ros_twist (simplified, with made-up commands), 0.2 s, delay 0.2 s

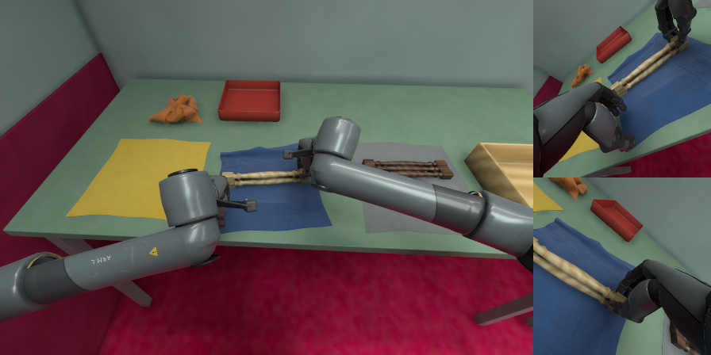R 587 -102 45, -1 3 -100, 100 5 -1, 14, tips 16 33 123, 25 63 125, 6 64 125, -13 57 121. L 451 105 54, -1 -1 -100, -100 -9 1, 49, tips 17 -14 124, 26 -79 125, 6 -79 125, -15 -79 121. Base. Head 0 49. Camera 128 0 537, 66 0 -75, 0 -100 0

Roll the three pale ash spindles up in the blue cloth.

right_twist: {linear: {x: 0.001, y: 0.000, z: -0.008}, angular: {x: 0.00, y: 0.00, z: 0.00}}
right_gripper: {position: 0.000}
right_thumb: {thumb_x: 0.000, thumb_y: 0.000, thumb_z: 0.000}
right_index: {index_x: 0.000, index_y: 0.000, index_z: 0.000}
right_middle: {middle_x: 0.000, middle_y: 0.000, middle_z: 0.000}
right_ring: {ring_x: 0.000, ring_y: 0.000, ring_z: 0.000}
left_twist: {linear: {x: 0.000, y: 0.000, z: 0.000}, angular: {x: 0.00, y: 0.00, z: 0.00}}
left_gripper: {position: 0.049}
left_thumb: {thumb_x: 0.000, thumb_y: 0.000, thumb_z: 0.000}
left_index: {index_x: 0.000, index_y: 0.000, index_z: 0.000}
left_middle: {middle_x: 0.000, middle_y: 0.000, middle_z: 0.000}
left_ring: {ring_x: 0.000, ring_y: 0.000, ring_z: 0.000}
cmd_vel: {linear: {x: 0.000, y: 0.000}, angular: {z: 0.00}}
head: {pan: 0.00, tilt: 0.00}
